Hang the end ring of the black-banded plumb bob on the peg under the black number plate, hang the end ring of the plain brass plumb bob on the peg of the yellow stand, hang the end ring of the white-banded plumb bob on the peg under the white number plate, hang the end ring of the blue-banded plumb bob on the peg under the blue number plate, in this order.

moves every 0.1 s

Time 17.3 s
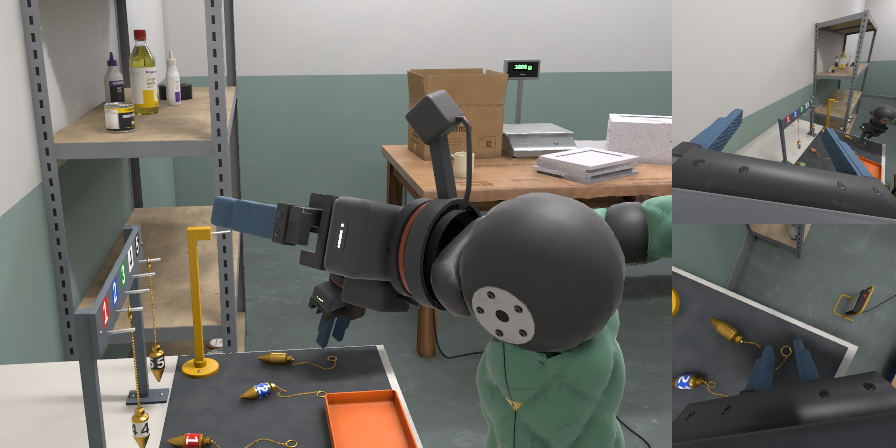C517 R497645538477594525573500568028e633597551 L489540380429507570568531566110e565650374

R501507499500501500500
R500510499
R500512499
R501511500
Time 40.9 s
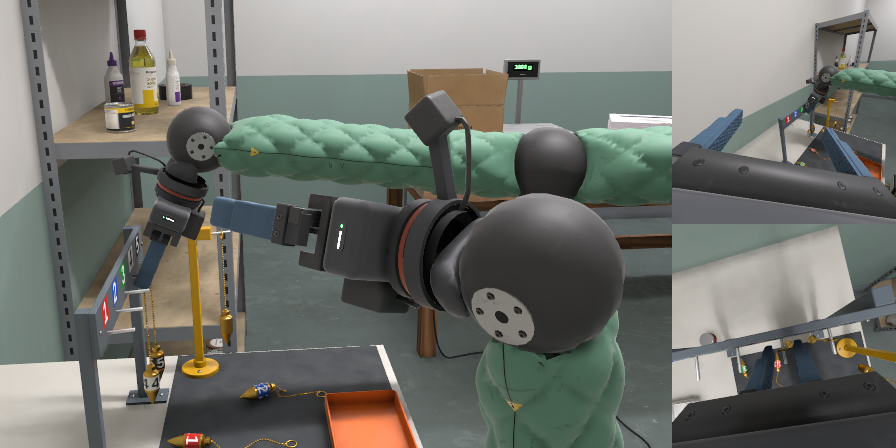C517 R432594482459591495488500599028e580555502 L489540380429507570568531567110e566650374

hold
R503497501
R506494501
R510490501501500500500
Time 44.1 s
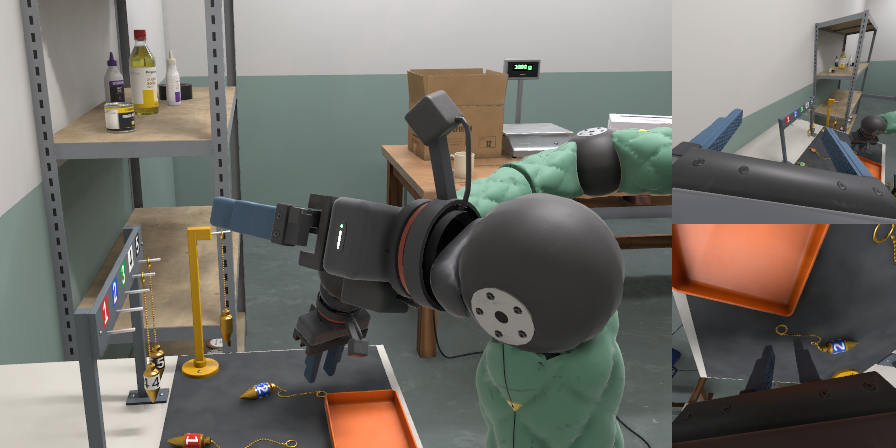C517 R493645508479594528420500440028e615563549 L489540380429507570568531566110e565650374

R501498500
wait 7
R501499500
hold
hold
hold
R501500500
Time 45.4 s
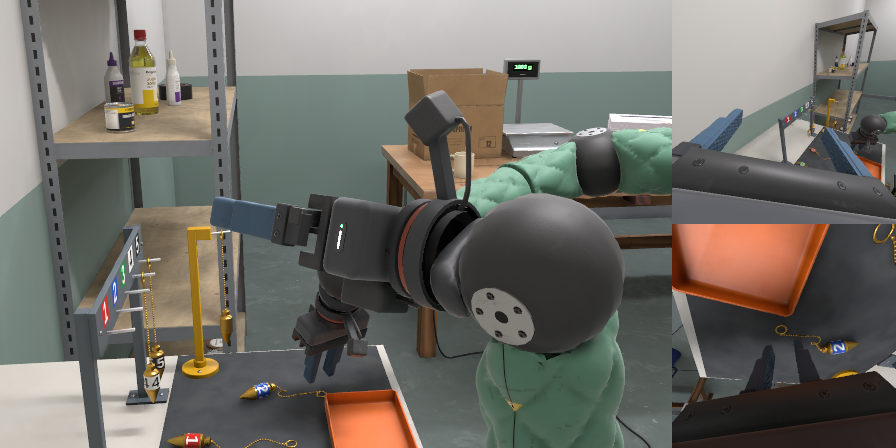C517 R493645508480594527420500440028e614563548 L489540380429507570568531566110e565650374

R501503500
R501507499
R502510499
R502511500
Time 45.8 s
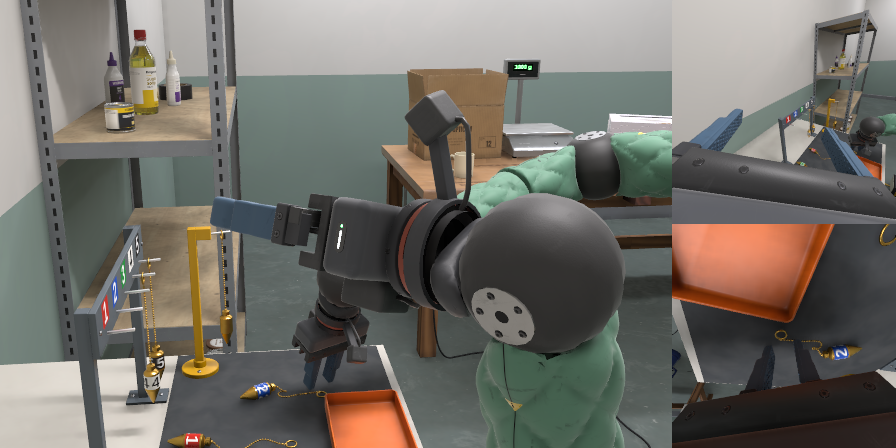C517 R493648507480594527420500440028e614565548 L489540380429507570568531566110e565650374

R501511501
R501507500
R501504500
hold
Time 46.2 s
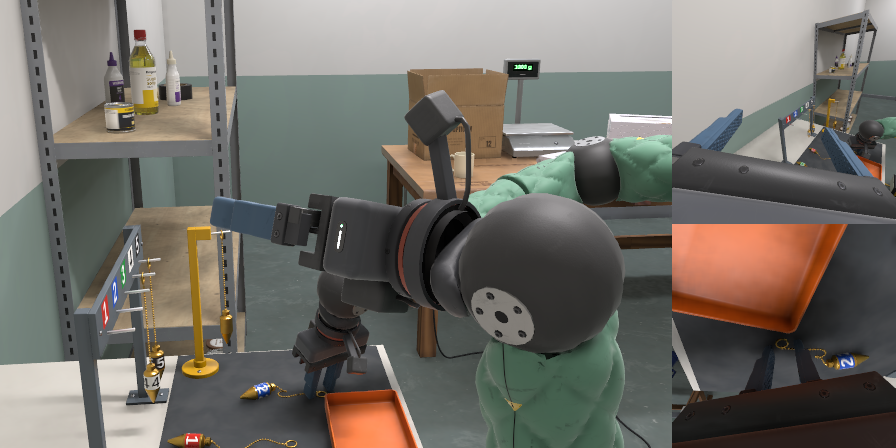C517 R493652507480594527420500440028e614567547 L489540380429507570568531566110e565650374

hold
hold
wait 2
R502501500500500500472
hold
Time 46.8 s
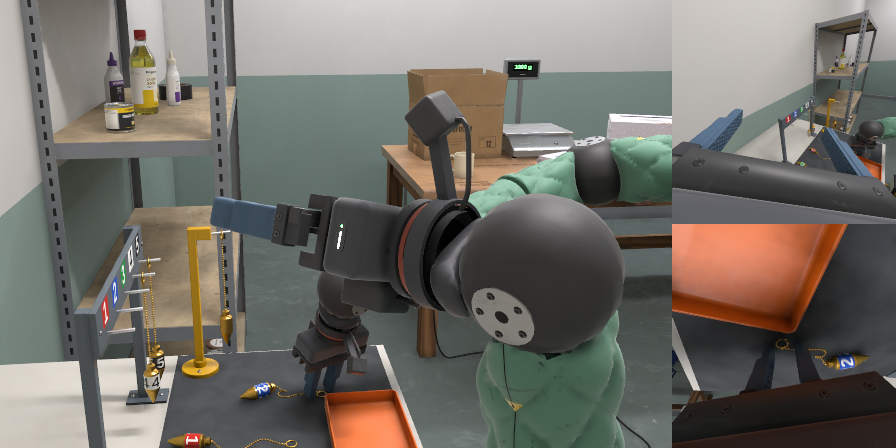C517 R493652507480594527420500440028e614567547 L489540380429507570568531566110e566650374

hold
hold
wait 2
R501499500500501500500
R500495500499501501500
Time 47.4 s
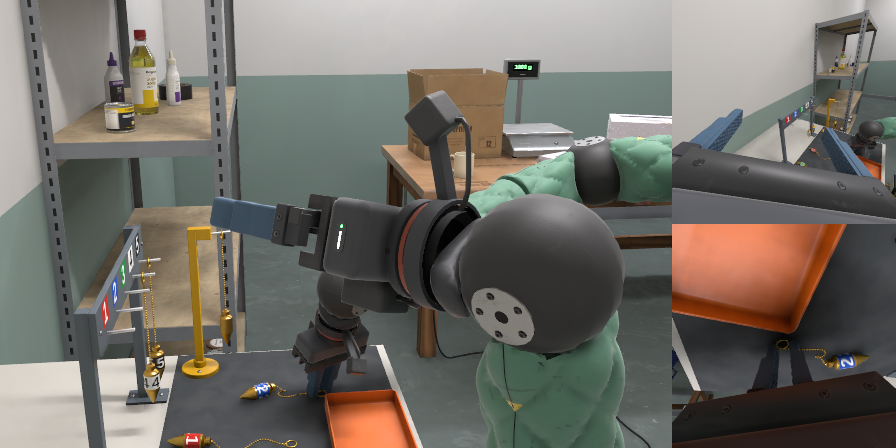C517 R492652507480594527419500441017e614567547 L489540380429507570568531566110e566650374

R497490499499502502500
R494484499498505503500
R490480497497508505500
R487479496495509507500
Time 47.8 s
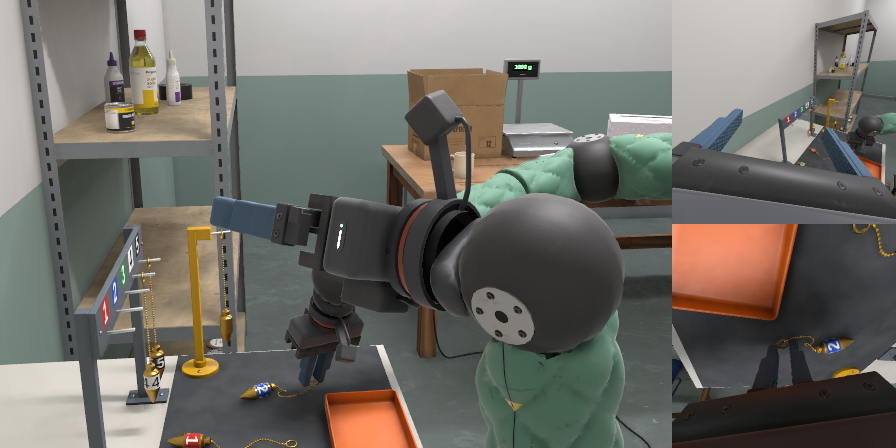C517 R489647507477594526416495447017e613566547 L489540380429507570568531567110e565650374

R482477495494512508500
R478474494492515510500
R475470492491517511500
R474466493490518512500
